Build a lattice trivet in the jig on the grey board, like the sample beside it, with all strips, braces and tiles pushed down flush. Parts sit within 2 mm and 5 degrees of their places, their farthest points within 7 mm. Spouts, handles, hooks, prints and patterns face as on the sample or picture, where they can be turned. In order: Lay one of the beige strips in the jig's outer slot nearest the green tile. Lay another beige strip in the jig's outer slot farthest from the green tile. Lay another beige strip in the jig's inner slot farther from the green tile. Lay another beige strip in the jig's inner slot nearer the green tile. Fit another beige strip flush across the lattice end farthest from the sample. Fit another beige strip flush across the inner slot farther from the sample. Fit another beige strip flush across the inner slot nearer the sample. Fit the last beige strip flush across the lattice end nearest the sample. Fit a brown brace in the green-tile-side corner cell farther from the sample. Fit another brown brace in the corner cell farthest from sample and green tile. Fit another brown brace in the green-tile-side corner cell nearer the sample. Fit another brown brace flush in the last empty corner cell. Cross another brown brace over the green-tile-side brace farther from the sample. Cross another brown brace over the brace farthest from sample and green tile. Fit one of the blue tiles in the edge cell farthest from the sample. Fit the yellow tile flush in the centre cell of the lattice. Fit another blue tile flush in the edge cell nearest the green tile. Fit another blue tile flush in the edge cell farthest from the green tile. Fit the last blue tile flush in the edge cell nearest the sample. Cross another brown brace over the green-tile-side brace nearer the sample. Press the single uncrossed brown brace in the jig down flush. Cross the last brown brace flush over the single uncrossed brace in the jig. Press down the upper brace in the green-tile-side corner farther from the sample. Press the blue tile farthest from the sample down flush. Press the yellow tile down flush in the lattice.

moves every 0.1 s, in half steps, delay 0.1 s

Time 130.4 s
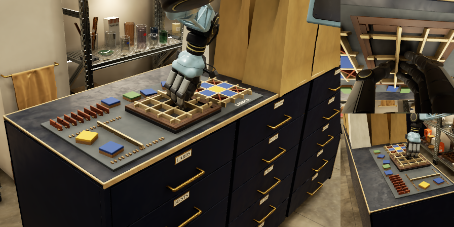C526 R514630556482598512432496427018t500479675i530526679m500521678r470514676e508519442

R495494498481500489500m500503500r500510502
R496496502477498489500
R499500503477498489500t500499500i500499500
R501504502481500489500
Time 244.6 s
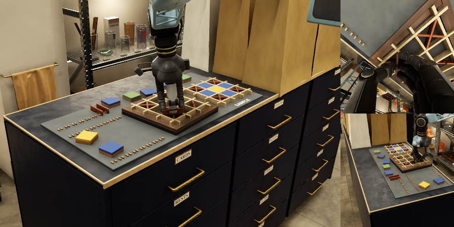C526 R506628531510599505490496599000t500488675i530510678m500510678r470510678e512509424

R507502501498500514500
R506502499498500514500
R504502500
R503504501e501504497
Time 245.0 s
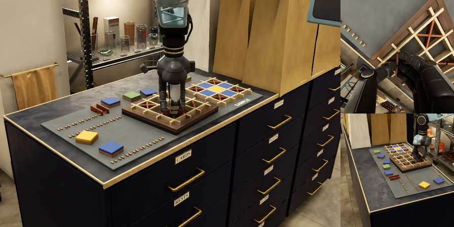C526 R506628531501600504490496599000t500488675i530510678m500510678r470510678e511507425

Re502510499
R502506499
hold
hold
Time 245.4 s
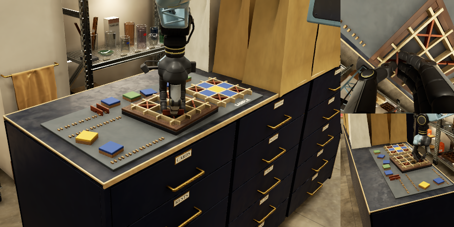C526 R506628531501600504490496599000t500488675i530510678m500510678r470510678e511508424

R500500500
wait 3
Rt500517492i500489495m500491496r500489495
R500502500t500507497i500495498m500496498r500495498
R503504501t500499500i500501500m500501500r500501500
hold
Ri500501500m500501500r500501500
Rt500499500i500501500m500501500r500501500
Rt500497500i500502500m500502500r500502500
Rt500493501i500507500m500507500r500507500
R500504500t500487501i500512500m500509500r500510500
Rt500482501i500514500m500511500r500512500
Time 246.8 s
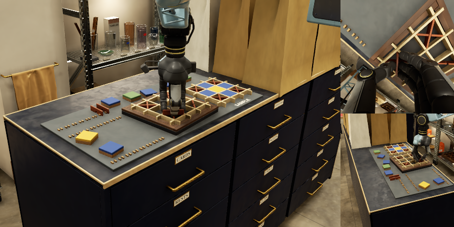C526 R507628531501600504490496599008t500484675i530516678m500516678r470515678e511508425

Rt500478501i500511500m500511500r500511500
Rt500479501i500506500
Rt500483501
Rt500487501
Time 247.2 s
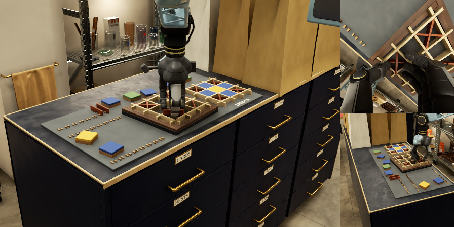C526 R507628532501600504490496599034t500469674i530528678m500526678r470527678e511508425

hold
Rt500495502
Rt500497502
Rt500499502
Rt500500502
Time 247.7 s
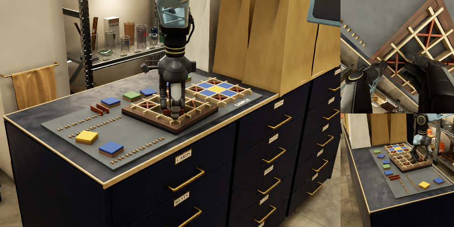C526 R507628531501600504490497599042t500463675i530528678m500528678r470528678e511508425

Rt500501502
Rt500502502
Rt500502501
R501506502503500501500t500503501
Rt500503500
Rt500504500
Rt500505500
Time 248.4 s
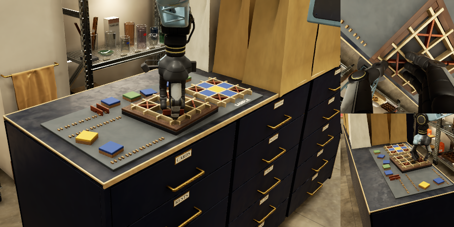C526 R507628531501600503490497599039t500466677i530528678m500528678r470528678e511507425

Rt500506500
R499496503t500506499
R501484502t500505499
R500472500500500500500t500503499e502484490
R502466495496500500500e499482498
R502476486493500499500t500499500e498480501
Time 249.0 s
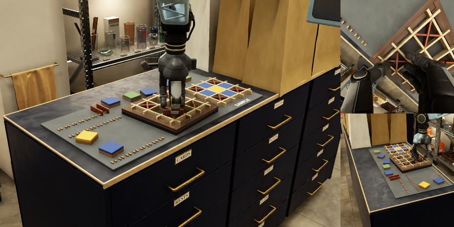C526 R507625531501600503490497599035t500470676i530528678m500528678r470528678e511505425

R503490474491498500500t500499500
R502500470488498499500
R503502476487500500500
R501504488
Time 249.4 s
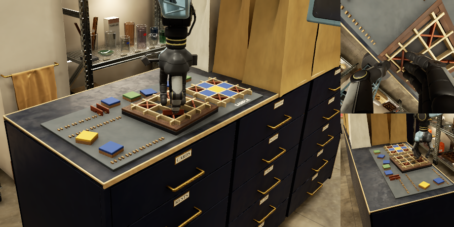C526 R507622526501600497489503599035t500470676i530528678m500528678r470528678e511501425

R501506497496500500500
hold
R500504500
R501506502
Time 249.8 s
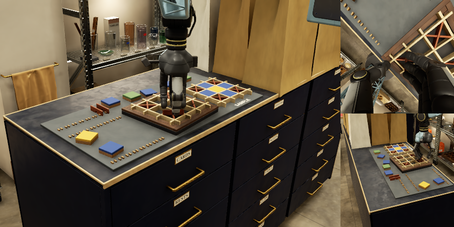C526 R507623525501600493489507599035t500470676i530528678m500528678r470528678e510500427

R501506502
R500504500
R500504500
R500506500
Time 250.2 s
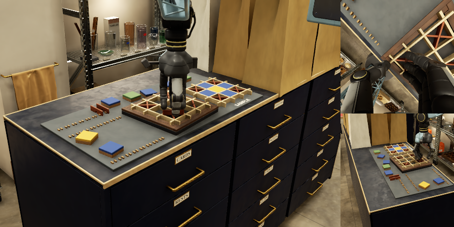C526 R507624525501600493489507599035t500470676i530528678m500528678r470528678e510501427

R502508499
R502512499
R502514499e501518502
R502516499i500499500e501520502
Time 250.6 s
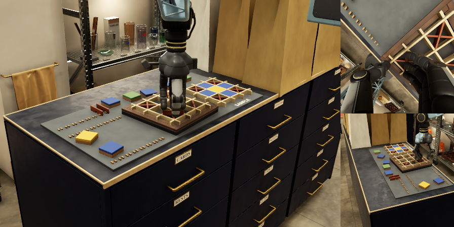C526 R507625525501600494489506599035t500470676i530529678m500528678r470528678e510501427

R501518497e500516504
R501520497
R500518500
R502518499
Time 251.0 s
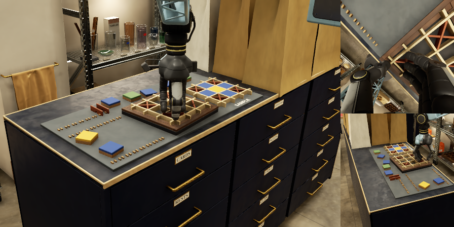C526 R507627525501600494489506599035t500470676i530528678m500528678r470528678e510504427

R502518499m500500501
R500518500r500501501
R501522497i500502501m500501501
R501522497r500503502
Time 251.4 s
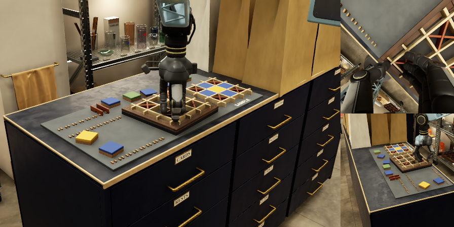C526 R507628525501600494489506599034t500470676i530526677m500526677r470526677e510504427

Ri500504502m500503502
Rm500504502r500504502
Ri500505502r500505502
Rm500505503r500506503
Ri500506503
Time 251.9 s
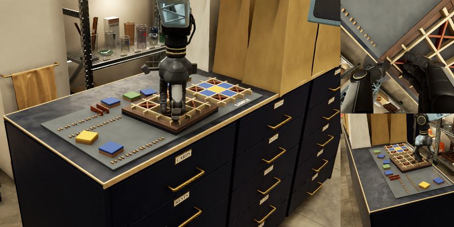C526 R507628525501600495489505599033t500470676i530526677m500526677r470526677e510505427

Rt500499500i500508503m500507503r500507503
R501504497t500496500i500512503m500511503r500512503
R498484501t500492500i500517502m500516502r500517503e496488509
R474476520497490499500t500491500i500520501m500519501r500520501e493490517
R444476540500480500500t500493500i500509499m500508499r500510499e489502532
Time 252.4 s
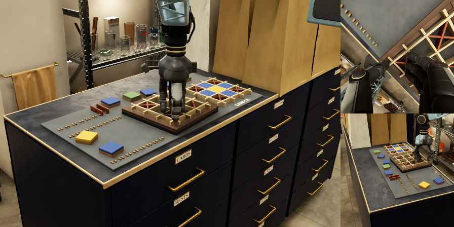C526 R505626526501600494487506599053t500464676i530541680m500540680r470541680e510503427

R419486557501472502500i500499499m500500499r500499499e485508546
R406496566503468501500i500495499m500495499r500494499e485522555
R400498569505466502500e485522559
R400498569505464502500e487524563
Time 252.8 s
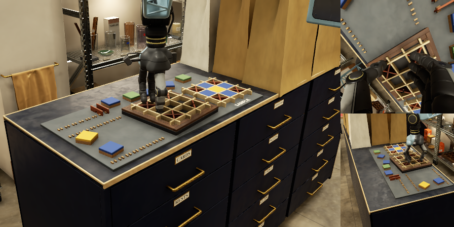C526 R487624539502600496466504594056t500460676i530540678m500540678r470540679e507507438

R400500569505464504500i500499500e489526566
R401500570505466504500i500499500e490526573
R403500570505466506500e491522574
R402500568505466506500e492520578
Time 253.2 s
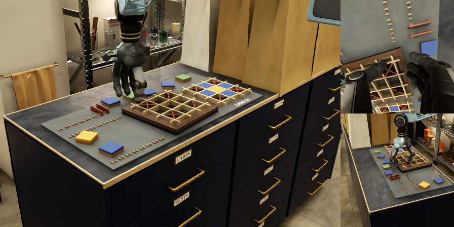C526 R467624553501600499444501583056t500460676i530539678m500539678r470539678e505512453

R412506561505468506500e494520577
R423514552505472504500e500526570
R447524538503480505500
R470534520503488505500
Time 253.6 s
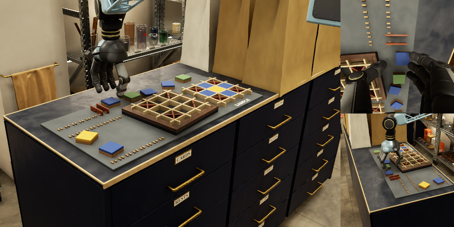C526 R452627564500600501429499570056t500460676i530539678m500539678r470539678e504517468

R488526508
R497512499
hold
hold
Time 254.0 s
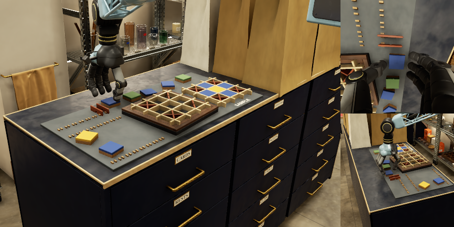C526 R450630565498600502427497569056t500460676i530539678m500539678r470539678e505518470

hold
R501504502
R504506503500502500500
R505510504
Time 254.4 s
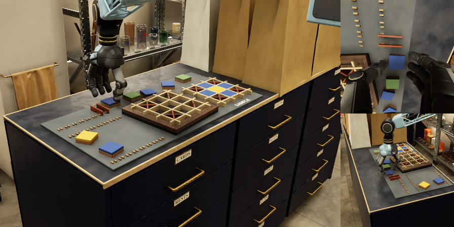C526 R450631565498600502428497569056t500460676i530539678m500539678r470539678e505519470

R505510504
R504512503
R503512501
R501512502
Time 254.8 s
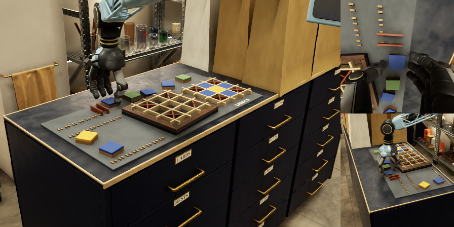C526 R451633566498600502428497569056t500460676i530539678m500539678r470539678e505520471

R501512502
R500512500
R500512500e503514501
R500510500
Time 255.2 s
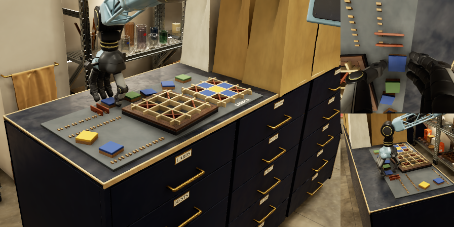C526 R451635566498600502428497569056t500460676i530539678m500539678r470539678e505521472

hold
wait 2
Rt500503500i500497500m500497500r500496500
Rt500506500i500494500m500494500r500494500
hold
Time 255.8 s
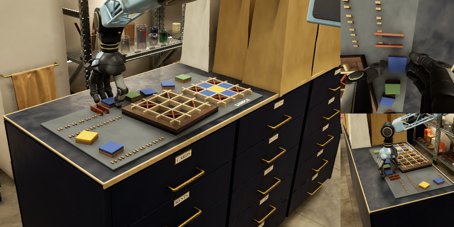C526 R451636566498600502428497569054t500461676i530538678m500538678r470537678e506522472

Rt500506500i500494500m500494500r500494500
Rt500501500i500494500m500499500r500494500
Rt500507498i500497499m500496499r500497499
Rt500515496i500494498m500492498r500494498
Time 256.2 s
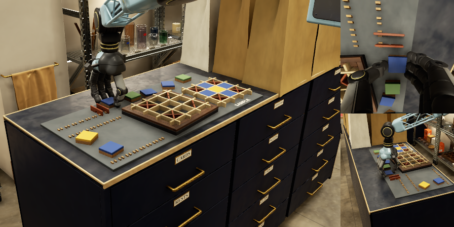C526 R451636566498600502428497569046t500464676i530532679m500534679r470531679e506522472

Rt500523493i500491497m500488497r500491497
Ri500490497
Rt500522493i500489497m500486497r500490497
R500494500t500521494
R500478500t500520494m500487497r500490498
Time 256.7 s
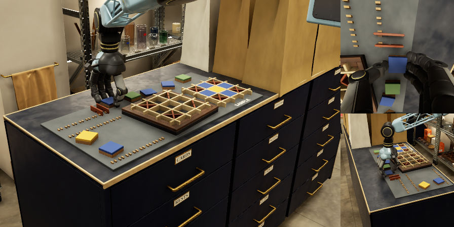C526 R451636566498600502428497569043t500467676i530531678m500533678r470530678e506522472

R504460498r500491498
R512442494e494466474
R531440482t500519494i500490498e494464454
R564460463500498500500e496464430
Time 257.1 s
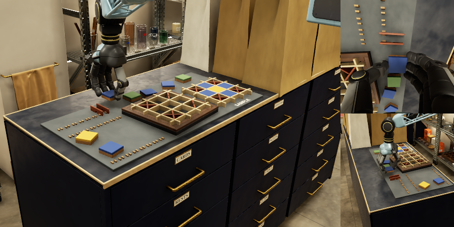C526 R454626565497600502428496569043t500467676i530531678m500533678r470530678e504516466

R591482445499494498500e501472414
R605496438499494498500e507482411
R606498439499494498500e509484417
R607502441499494498500e512488422
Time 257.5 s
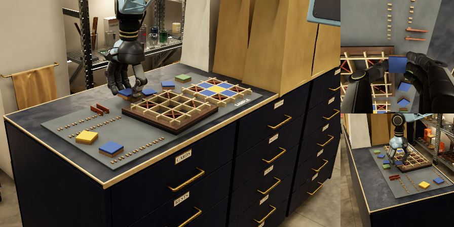C526 R473624553497600502425496566043t500467676i530531678m500533678r470530678e505511448

R601502442499494498500e514492430
R590502448499494498500e514492439
R575506457e512498453
R553514471498498496500
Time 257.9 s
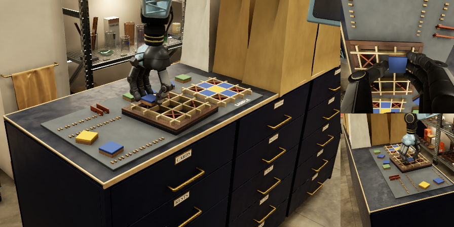C526 R492624542496600502423496563043t500467676i530531678m500533678r470530678e508509435

R529518483
R512512494499498498500
hold
hold
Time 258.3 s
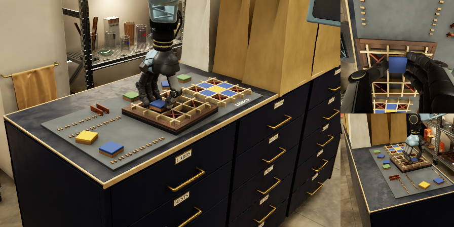C526 R496626540497600502422497563043t500467676i530531678m500533678r470530678e508510434

hold
R500502500
R501504502
R501506502498500501500
R501506502
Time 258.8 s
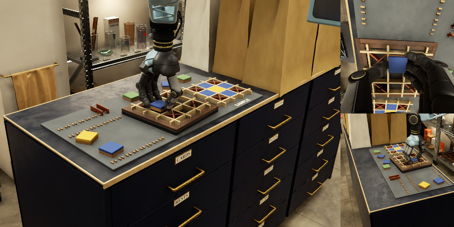C526 R496627540497600501422497563043t500467676i530531678m500533678r470530678e508510434

R501506502
R500508500
R500508500
R500508500
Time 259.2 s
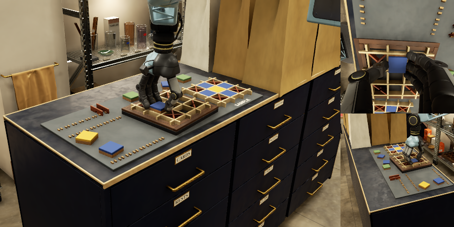C526 R496629540497600501422497563043t500467676i530531678m500533678r470530678e508511435

R500508500
hold
hold
Rt500512497i500494499m500492498r500495499
R501504502t500502500i500499500m500499500r500499500
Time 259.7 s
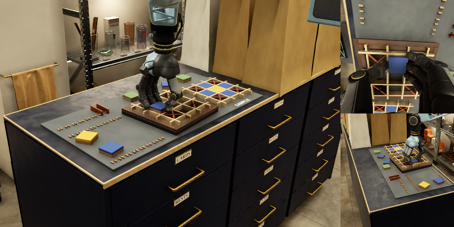C526 R496629540497600501422497563043t500467676i530531678m500533678r470530677e508511435

Rt500499500i500501500m500501500r500501500
R501500502e501504497
R502490499t500500499i500501500m500501500r500501500e502502495
R502478499t500499500i500501500m500501500r500501500
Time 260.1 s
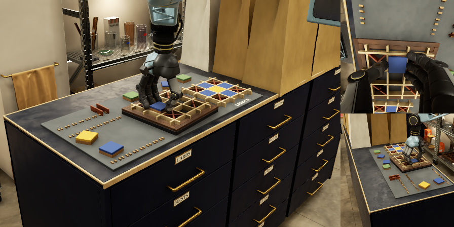C526 R496629540497600501422497563047t500464676i530533678m500535678r470532678e508511434

R510470497499500498500t500496500i500504500m500504500r500504500
R520474495497500495500t500495500i500506500m500504500r500506500
R529486492497500495500t500496500i500504500m500503500
R534496492497500495500m500501500
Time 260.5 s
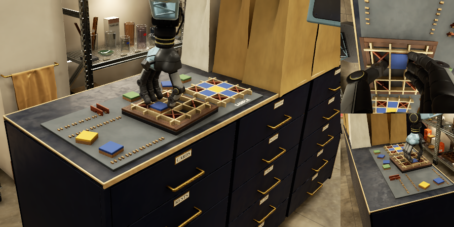C526 R498623539499600500422499563054t500461676i530537678m500538678r470536678e508507433

R534502492496500493500e501502497
R527504491495500494500e501510502
R515510495495500496500e501512502
R506512499e500510504
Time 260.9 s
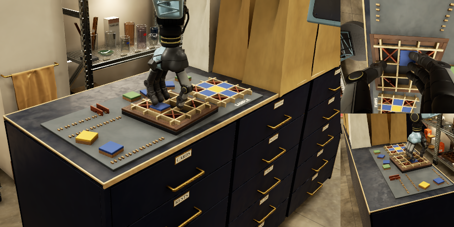C526 R504624537502600498422503563055t500460676i530538678m500538678r470538678e508508433

R501514502
R501516502
R501520502i500501500
R500518500
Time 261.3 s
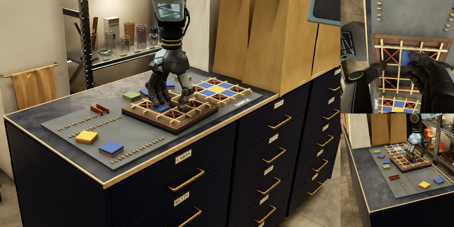C526 R505626537502600497422504562055t500460676i530538678m500538678r470538678e508510434

R502518499
R502516499
R502516499
hold
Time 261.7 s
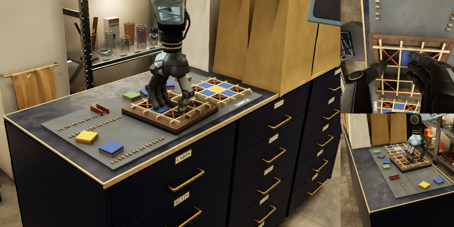C526 R505628537502600497422503563055t500460676i530538678m500538678r470538678e508510434

Ri500501501m500500501
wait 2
R500512500
R500516500i500502501
hold
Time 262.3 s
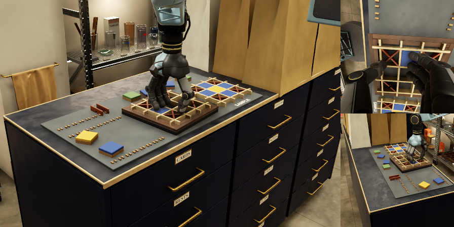C526 R504628537501600498422502562054t500460676i530537678m500537677r470538678e508511434

R502516499m500502502
hold
Ri500504501
Rm500503502
hold
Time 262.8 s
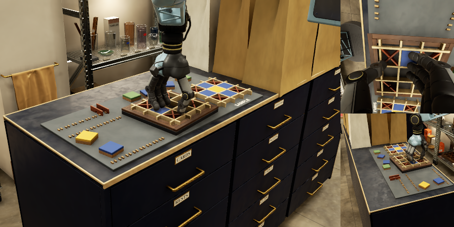C526 R505628537501600498422502562054t500460676i530537678m500537677r470538678e509511434

R502512499t500499500i500505501m500504502
R498494496497498495500i500505502e501502497
R490476494497492495500i500505502e502492490
R468472481499474498500i500501500e506490477
R445478467500454500500i500498499m500499499e511496465
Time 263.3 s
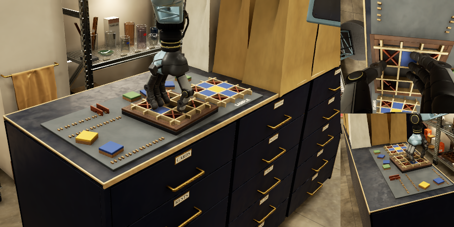C526 R503626536503600498419504559058t500459676i530541679m500540679r470538678e509510433

R431492457502440499500m500498499e515504459
R425498453503436501500i500498499e517508458
R424500451502434504500e515508463
R425500450500432504500e515512468
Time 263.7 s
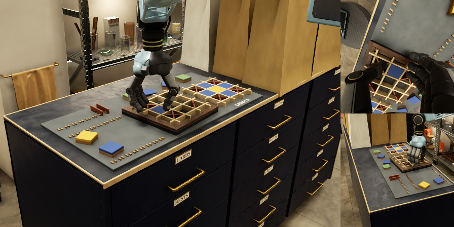C526 R489624528503600500402503521056t500459676i530539678m500539678r470538678e511510425

R425500453499432503500e513510473
R425500453499432503500e511510478
R425500453499434503500e508510485
R426500452499434503500e508508485
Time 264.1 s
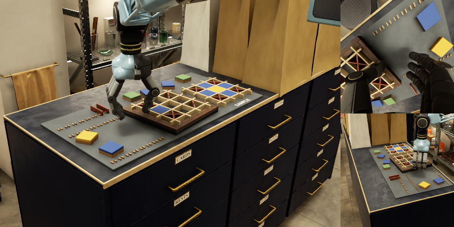C526 R471624517501600500406501467056t500459676i530538678m500539678r470538678e515513418

R425500453498434505500e506508490
R425500453497432504500e504510495
R425500455497432504500e504512498
R427502454497434504500e498508505
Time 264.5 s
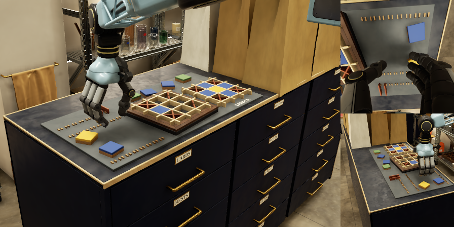C526 R456624507500600499432499427056t500459676i530538678m500539678r470538678e516515417

R434508459497442504500e499512507
R444514465499450503500e494510514
R462526479498464501500e493498517
R478530487498476501500e489488522
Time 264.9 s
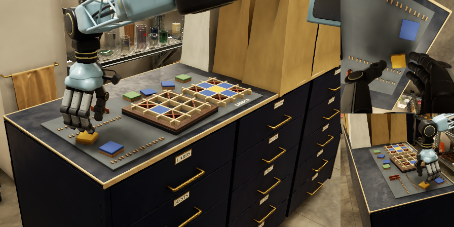C526 R444627500500600498463498407056t500459676i530538678m500539678r470538678e515517420

R491522496e493488513
hold
hold
hold
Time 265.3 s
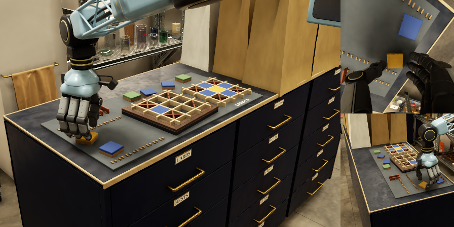C526 R443630499499600497467497406056t500459676i530538678m500539678r470538678e514515421

hold
R502504504500496500500
R501508506500492500500
R502510508500492500500
R501510506
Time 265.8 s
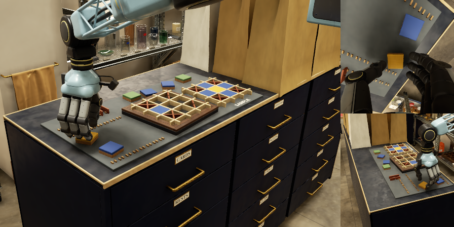C526 R443631500499600497470497405056t500459676i530538678m500539678r470538678e513516422

R500510504
R501512502e496496509
R501512502e494488510
R501512502e494486510
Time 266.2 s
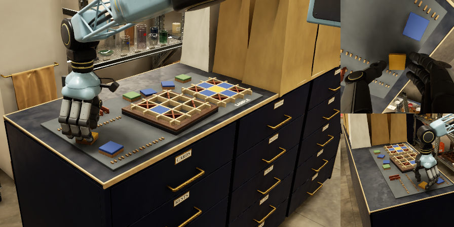C526 R443633501500600497471497404056t500459676i530538678m500539678r470538678e513515424

R501512502e496492509
R500510500
R500508500
R500506500
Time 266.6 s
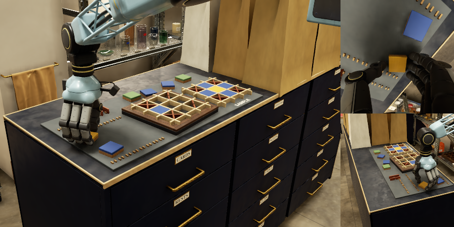C526 R443636501500600497471497404056t500459676i530538678m500539678r470538678e512515426

hold
hold
hold
Rt500503500i500497500m500496500r500497500
Rt500505500i500493500m500495500r500494500
